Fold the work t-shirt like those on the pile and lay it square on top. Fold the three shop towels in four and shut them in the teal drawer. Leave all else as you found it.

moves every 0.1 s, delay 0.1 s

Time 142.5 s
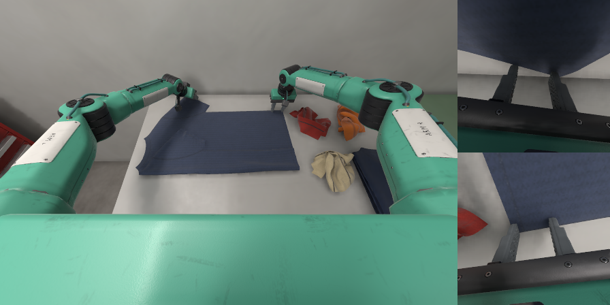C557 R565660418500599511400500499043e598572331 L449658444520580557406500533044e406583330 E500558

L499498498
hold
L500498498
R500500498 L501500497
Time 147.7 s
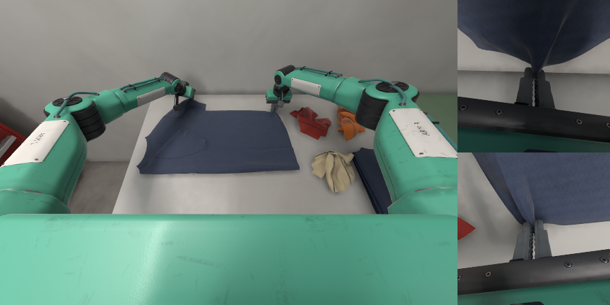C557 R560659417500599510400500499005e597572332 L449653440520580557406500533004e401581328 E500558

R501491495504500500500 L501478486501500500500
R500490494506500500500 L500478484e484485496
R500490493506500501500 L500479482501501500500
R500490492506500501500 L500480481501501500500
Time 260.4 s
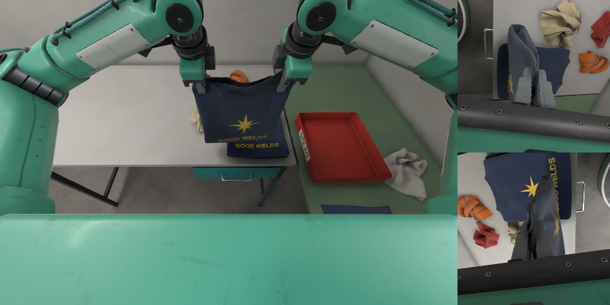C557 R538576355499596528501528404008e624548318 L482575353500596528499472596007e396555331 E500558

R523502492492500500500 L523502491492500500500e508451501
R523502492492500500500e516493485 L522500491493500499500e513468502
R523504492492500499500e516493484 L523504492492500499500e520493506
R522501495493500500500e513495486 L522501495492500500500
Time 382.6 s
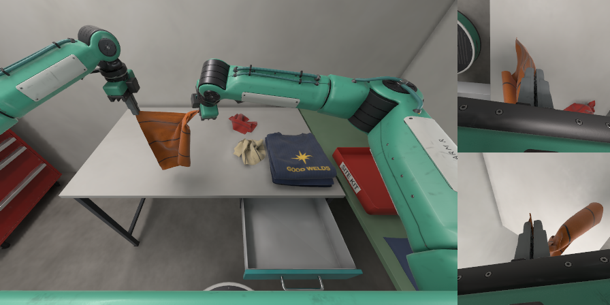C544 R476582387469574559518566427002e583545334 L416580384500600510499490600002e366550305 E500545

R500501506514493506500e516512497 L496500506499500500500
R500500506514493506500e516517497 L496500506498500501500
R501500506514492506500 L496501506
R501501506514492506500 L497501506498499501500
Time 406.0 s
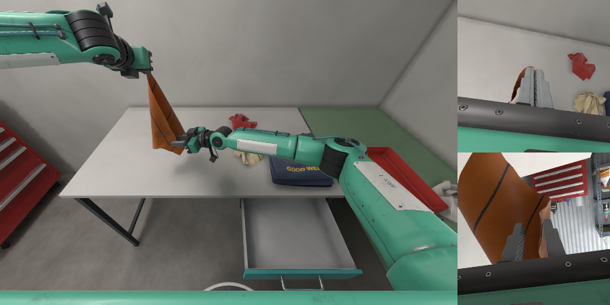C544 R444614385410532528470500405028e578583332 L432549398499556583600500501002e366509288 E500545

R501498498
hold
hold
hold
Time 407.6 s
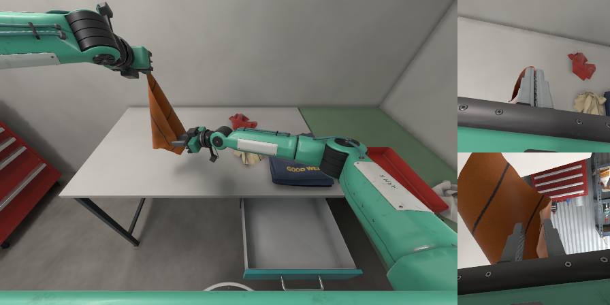C544 R445614385410532528470500405028e579583332 L432549398499557582600500501002e366509288 E500545

hold
hold
hold
hold
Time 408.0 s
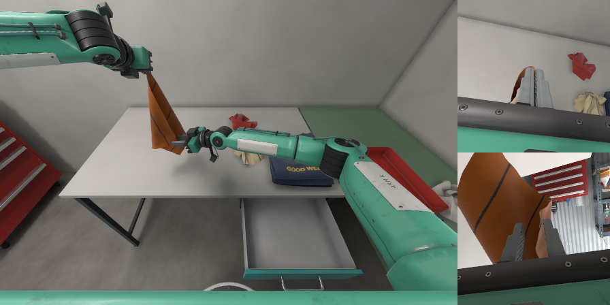C544 R445614385410532528470500405028e579583332 L432549398499557582600500501002e366509288 E500545

hold
R500499497500501501488
R500499496500501501480
R500498496
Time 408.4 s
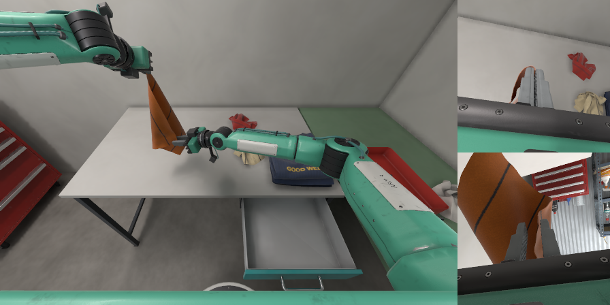C544 R445614385410531529469499405009e579583332 L432549398499557582600500501002e366509288 E500545

R500498496
R501499496500500500497
R501499497
R501498498500500500506
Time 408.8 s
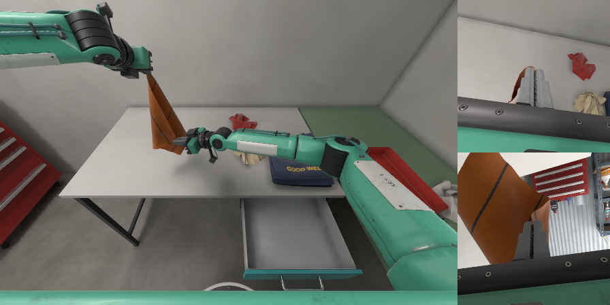C544 R445614385410531529469499405002e579582332 L432549398499557582600500501002e366509288 E500545

hold
R501498497501500500495
hold
R501499498
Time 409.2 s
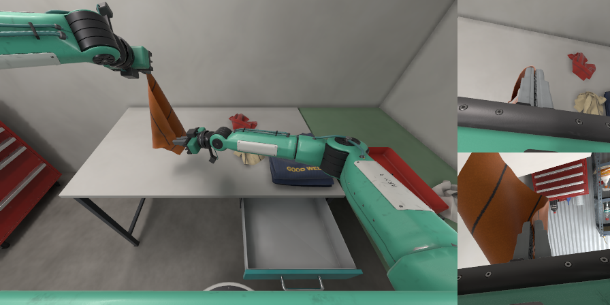C544 R445614385409531529470500405002e579582332 L432549398499557582600500501002e366509288 E500545

hold
hold
hold
hold
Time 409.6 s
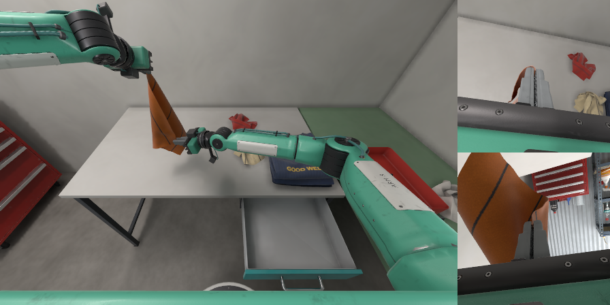C544 R445614385409531529470500405002e579582332 L432549398499557582600500501002e366509288 E500545

hold
hold
hold
hold
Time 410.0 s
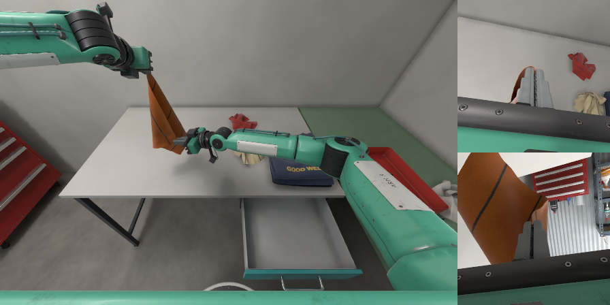C544 R445614385409531529470500405002e579582332 L432549398499557582600500501002e366509288 E500545

R503498496500500498500 L500500497499498499500
R506497494499499496500 L497501495498496497500
R509496493499499494500 L495502493497494496500
R511496491500499493500e507480503 L494503491496492495500
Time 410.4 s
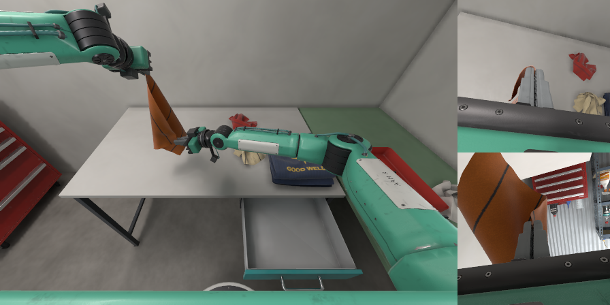C544 R446614384411535528470500405002e579580332 L430549397498558581600497505002e366509287 E500545

R513495491500499491500 L492504490495490495500
R515495491500498489500 L491506489494489494500
R516494490499498488500 L491507487494488492500
R515493489499498488500 L491508487494487492500
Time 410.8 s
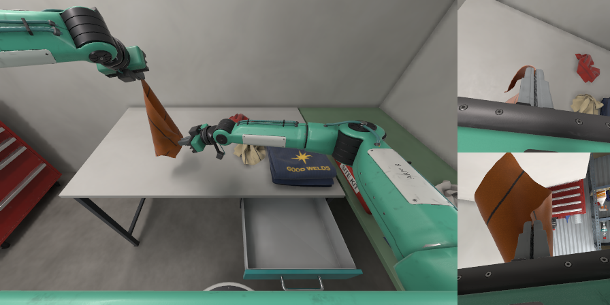C544 R452612381416547526472504404002e583571334 L426552393491565576597489521002e365509287 E500545

R515492489499498488500 L490509486494487492500
R516492490500498488500 L490509486493487492500e501499500
R515492490500498488500 L491509486493486492500
R514491490499498488500 L492509487494486492500
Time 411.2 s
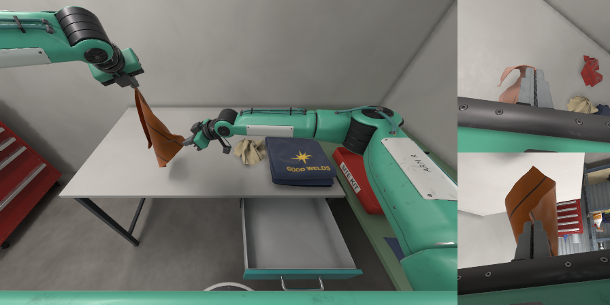C544 R458609377425562524476508403002e586561334 L422556388486573567589480540002e364510285 E500545

R514491491499498487500 L491511486494487492500
R513491491500498487500 L491511486493487492500
R513491490500498487500e495478500 L492511486493487492500
R513490490499498488500e496477499 L493511486493486492500
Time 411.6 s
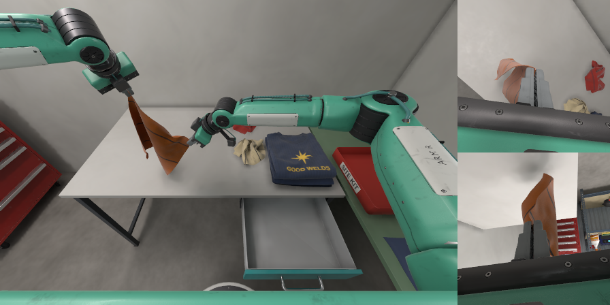C544 R463606374437575521480511403002e586551334 L418561382483581557577475559002e363511284 E500545

R513489491499498488500 L494512486494486492500
R513489491499498488500 L494512486494487492500
R512490491499498487500 L494512485493487492500
R511489491500498487500 L495512486493486492500
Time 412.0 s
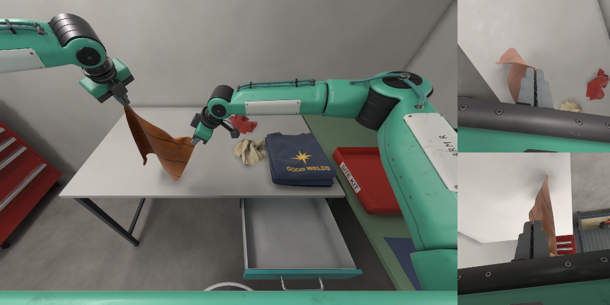C544 R469602370451585519485513402002e584541333 L415567377483588545560472575002e361513284 E500545

R510488492500498488500 L495513486494486492500e494514502
R511488492499498488500 L495513485494487492500e492517501
R510488492499498488500 L495513485494487492500e494512500
R510487491500498488500 L496513486493487492500e496508499
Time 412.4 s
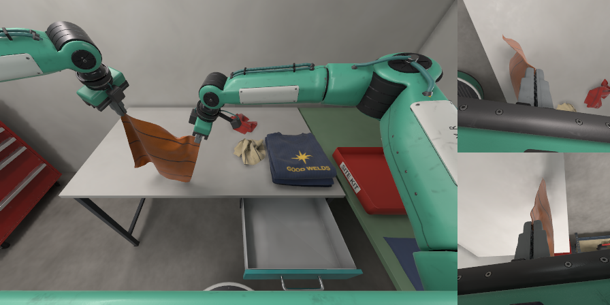C544 R473597367467593516490514401002e580533333 L412573371486593534540474588002e358518283 E500545

R510488491500498488500 L498514486493487492500e496507499
R509487492499498488500 L498514485494487492500e495509498
R507487493499498488500 L498514486494487492500e495508497
R506488493500498489500 L498514487494488493500
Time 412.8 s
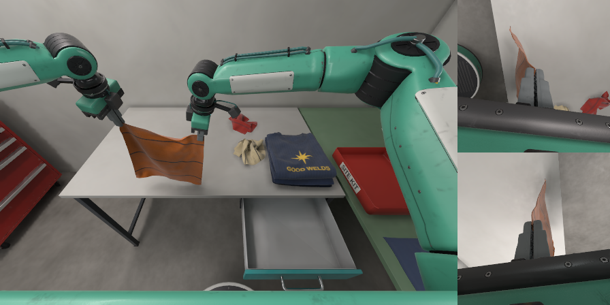C544 R476592364484598515496514401002e575526331 L411580365493597523519479596002e356522281 E500545

R506489493500498490500 L499511488495490494500
R506490494500499492500 L500509489496491495500
R504492495500499494500 L501507492497493496500
R503494496500499495500 L501506493497495497500
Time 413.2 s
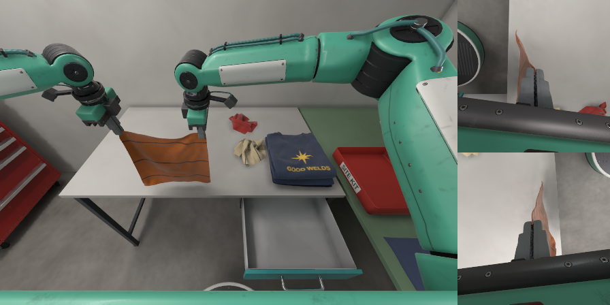C544 R478587362497599514500514401002e570520330 L410585361498599515503485599002e354525280 E500545

L501503496498497498500
R502498499500500499500 L501500498
hold
hold
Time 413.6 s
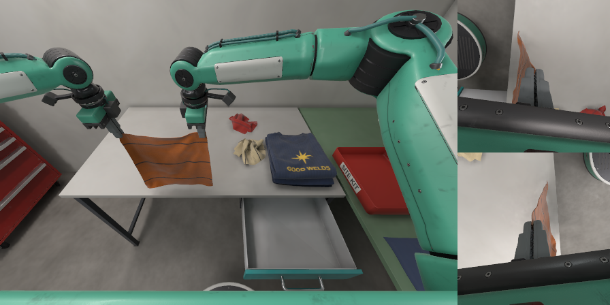C544 R479587361500599514500514401002e568519329 L410586360500599513499487599002e353526279 E500545

hold
hold
hold
R500500499
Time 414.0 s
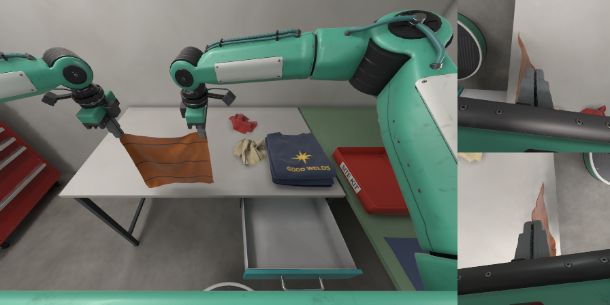C544 R479587361500599514500514401002e568519329 L410586360500599513499487599002e353526279 E500545

hold
hold
hold
hold
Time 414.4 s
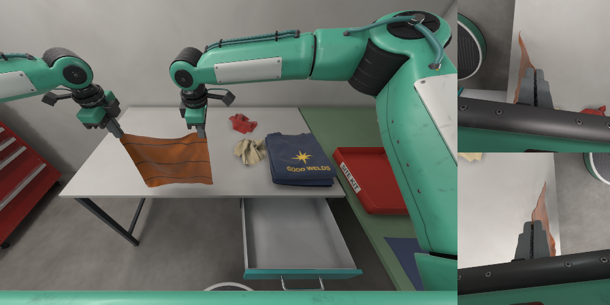C544 R478587361500599514500514401002e567519329 L410586360500599513499487599002e353526279 E500545

hold
hold
hold
hold
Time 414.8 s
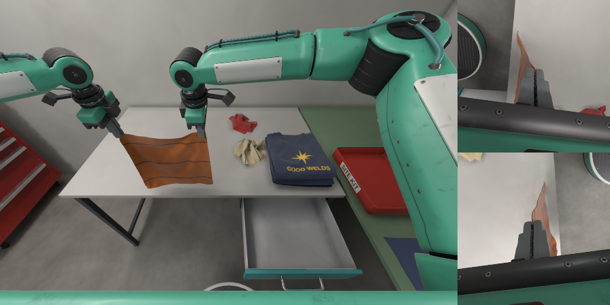C544 R478587361500599514500514401002e567519329 L410586360500599513499487599002e353526279 E500545

hold
hold
hold
hold
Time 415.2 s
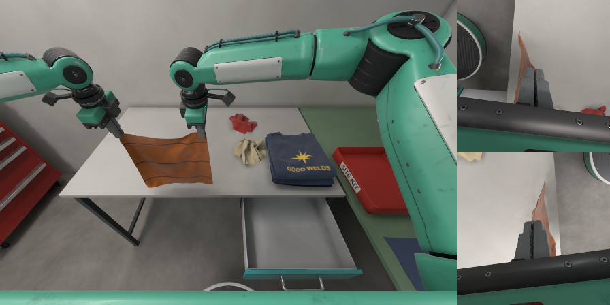C544 R478587361500599514500514401002e567519329 L410586360500599513499487599002e353526279 E500545

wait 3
R502505503e498502501 L500506502502500500500
R503513508502500500500e499505502 L499513507503500500500
R504521514503500501500e499512505 L499520513503499500500
R504525518503499501500e498516506 L499524518504499500500
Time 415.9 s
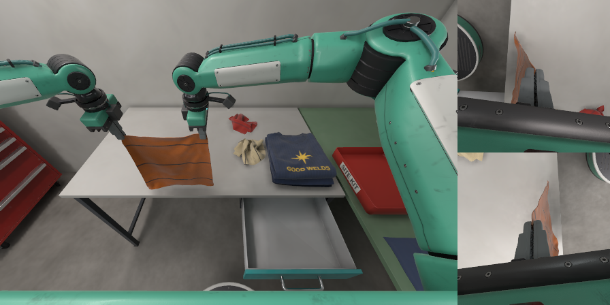C544 R479591364500599516500516401002e567520330 L409590362500599516499484599002e353527280 E500545

R504525522503499500500 L500526522504500500500
R501523523503500500500 L501524524
R500523524 L501522524502500501500e509512521
R500523525502500500500 L501522524503500501500e509515521
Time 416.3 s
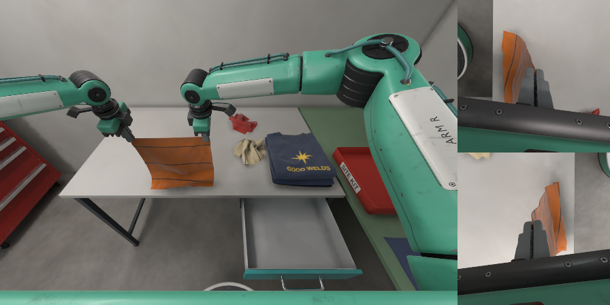C544 R479602374500598519501519402002e566526332 L409601372500598519499481598002e355530286 E500545

R501523524503500500500 L501523523503500500500
R501524523503500500500 L501524523
R501524523503500501500 L501524523502500500500
R501524523e487520504 L501524523503499500500
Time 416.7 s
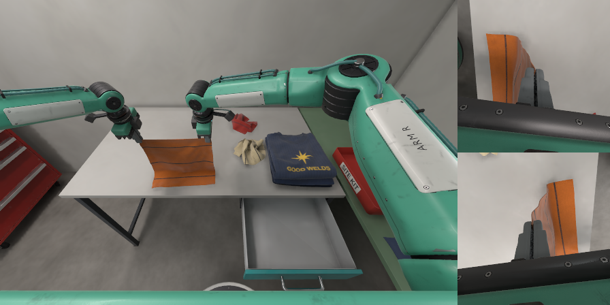C544 R479613385500598522500522402002e562535334 L409612383500598522499478598002e359536294 E500545

R501525522503499500500 L502525522503500500500
R500525522504499500500 L501525521503500500500
R500525522504500500500 L501525521504500500500e513511517
R501524521505500500500 L501524521505500500500
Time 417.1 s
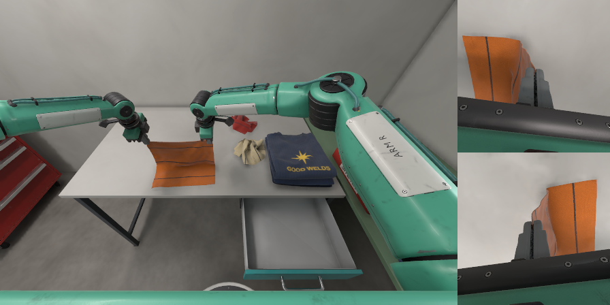C544 R479624395500597525501525403002e558543335 L409624393500597526499474597002e364541301 E500545

R501520517505500501500 L501520517505500500500
R501515512504500501500 L502514512504499500500
R501507505 L501506506
hold
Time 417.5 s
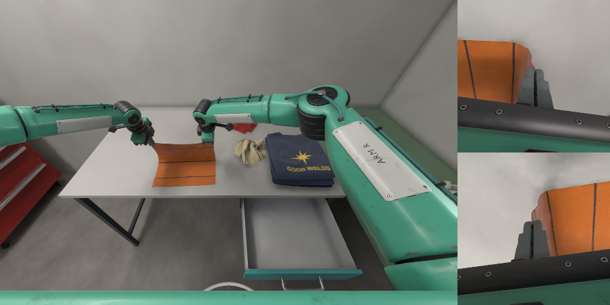C544 R479633402499595530501530405002e554550336 L409632400500595531499469595002e368545306 E500545

hold
L501499498
hold
L501499499
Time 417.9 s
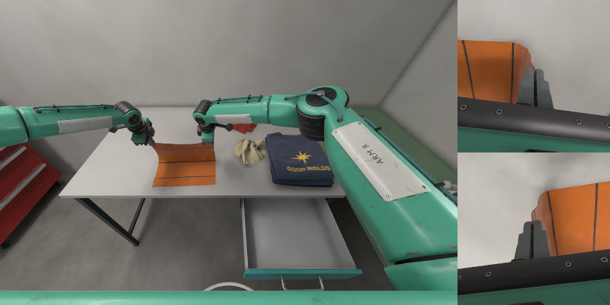C544 R479632402499595531501531405002e554551336 L409632400500595531499469595002e368545306 E500545

hold
R501499499
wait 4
R502500497502500500500 L501500495503500500500
R502502494505499500500 L502501491505500500500
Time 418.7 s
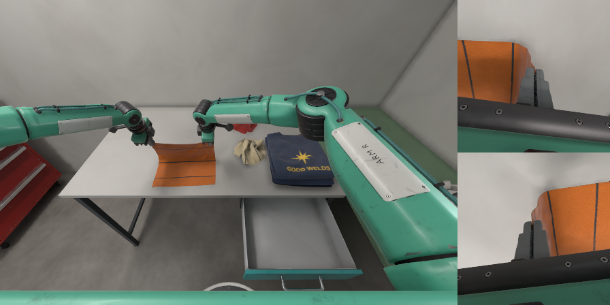C544 R479633402499595531501531405002e554551336 L409632400500595532499468595002e368545306 E500545

R502503490508499499500e501493500 L502503486508499500500
R502504487511499500500e501489500 L503504482510499500500
R501505485511499500500 L503505480511499501500e483513482
R502506485511499500500 L503505480511499501500
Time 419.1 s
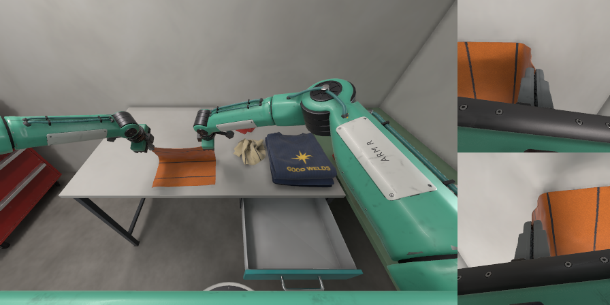C544 R480635398499590543502543410002e556547336 L409634394499590543498457590002e363545301 E500545

R502507484511499500500 L502507481511499500500
R502506484511499501500 L503506481511500500500
R502506483511499501500 L502507480511500500500
R502508483511500500500 L502507479511499500500
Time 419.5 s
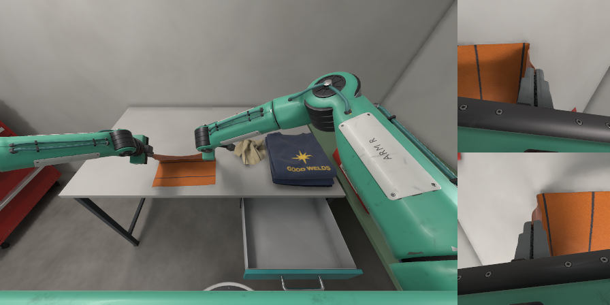C544 R480637392498582557503557418002e557543335 L410637386498582557498443582002e356551293 E500545

R502510483511500500500 L502509480511499500500
R501512483511499500500e498514501 L502511480511499501500
R502513484511499500500e501524502 L502513480512499501500e494518488
R502514484512499501500e500526502 L502515481512500501500
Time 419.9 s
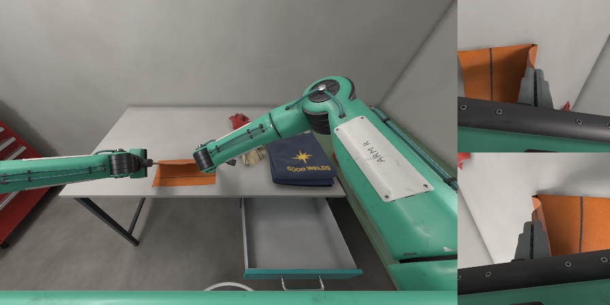C544 R480642385497572569504569428002e556545336 L411641378496572570497430571002e351558286 E500545

R502516484512499501500e499530502 L503516481511500501500
R501519484511499501500e501537500 L502518481511499500500e498512496
R501520485511500501500e501540499 L502519483511499500500e500520495
R501521486511500501500e502543497 L502521484510500501500e501526494
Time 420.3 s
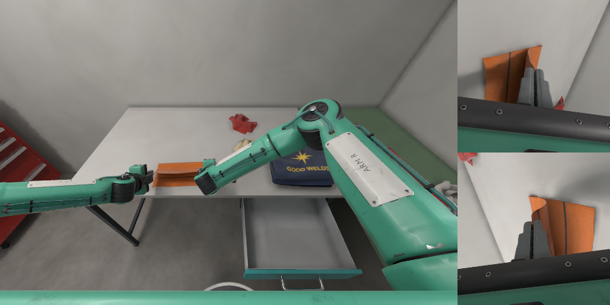C544 R480651379496560580503580440002e557559337 L411650370496559581496419559002e350566282 E500545

R501518488509500500500e500536496 L501518487508500501500
R501512492506500500500e497520497 L501511492506500500500
R501507496 L502506495
R501502498 L501501498
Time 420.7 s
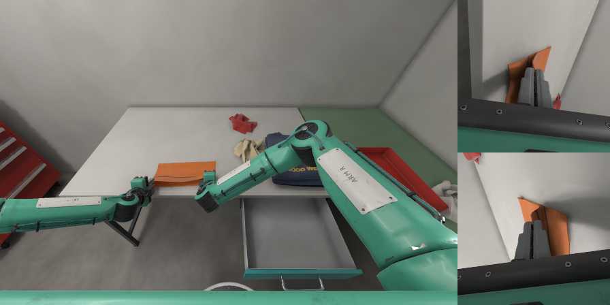C544 R481658374495550586503586450002e557572335 L412657366495550586497414550002e350574280 E500545

hold
hold
L501498499501500501500
hold
R501501498502500501500 L501501498501500500500
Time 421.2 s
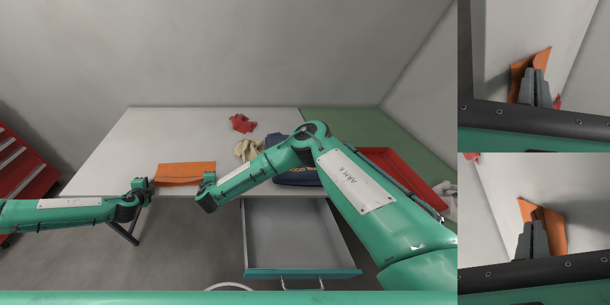C544 R481658374495551586503586450002e556573335 L412657366495550586497413550002e350575280 E500545

R501504496503500501500e501512498 L501505496502500500500
R500507494504499500500e502520496 L501508494504500501500
R500509494504499500500e502522495 L501509493504499501500
R501507495503500501500e501516496 L501507494503499500500
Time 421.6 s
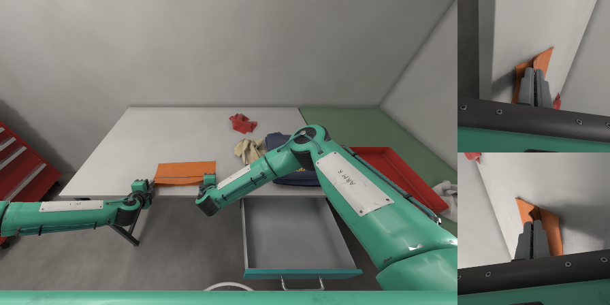C544 R480660373495548588503588452002e557577334 L412659365495548588498412547002e351577280 E500545

L501503496502500500500
R501499498
hold
hold
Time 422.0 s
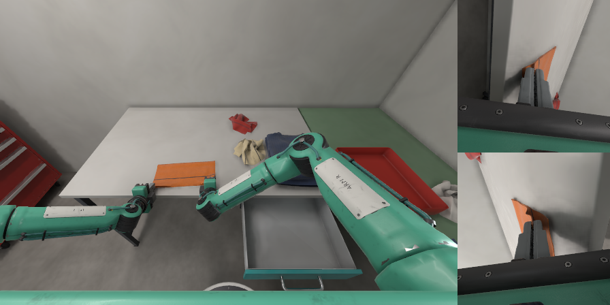C544 R481662372494545589503589455002e557581333 L412661363494545589498411545002e351579280 E500545

hold
R501497501501500500512 L501496501499500499512
R501495501 L501494501
R501496497 L501494498
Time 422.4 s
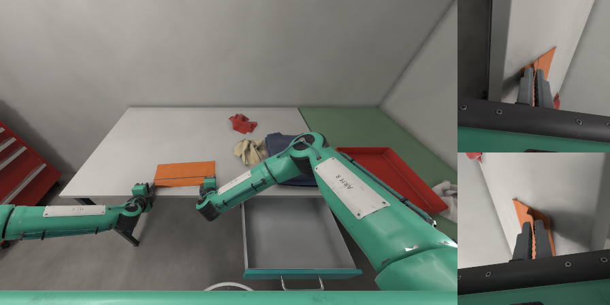C544 R481661372494545589503589455014e557581334 L412661364494546589497411546013e351579280 E500545

R501498492 L501497492
R501498487 L501498487
R502496484 L501497484
R502494480 L502493480
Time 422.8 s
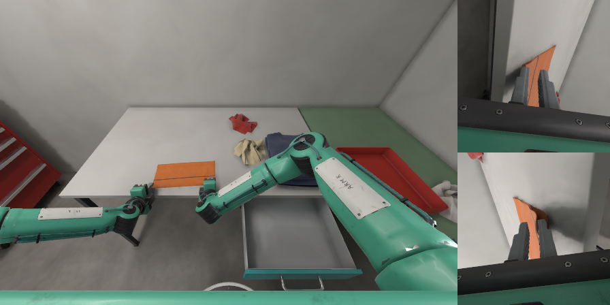C544 R481660369494545589503589455014e558581333 L412660360495546589497411546014e350578278 E500545

R503490478500500500506e499496501 L503489477500500500506
R502482477 L502481477
R502476479 L501476480
R502482487 L501482488
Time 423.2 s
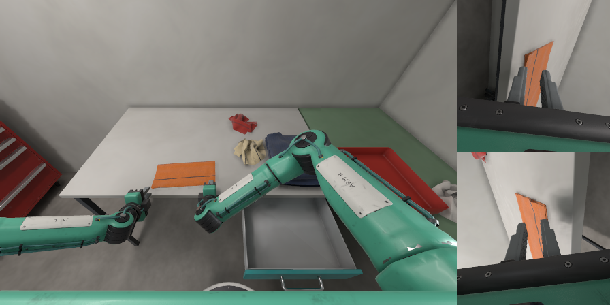C544 R481655359494545589503589455020e558579334 L412654351494546589497411546020e347576273 E500545

hold
hold
hold
hold
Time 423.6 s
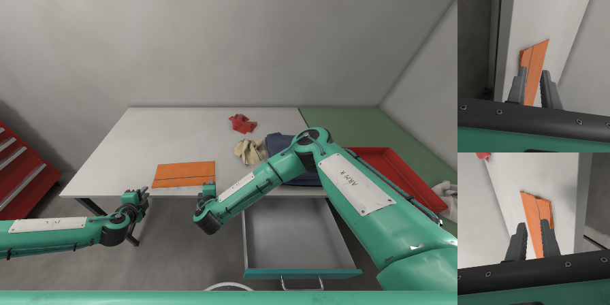C544 R482652358494545589503589455020e559578334 L413651349494546589497411546020e345574270 E500545

hold
R499495499499503501500 L501499498
R497491500497505503504
R495487501495507506500
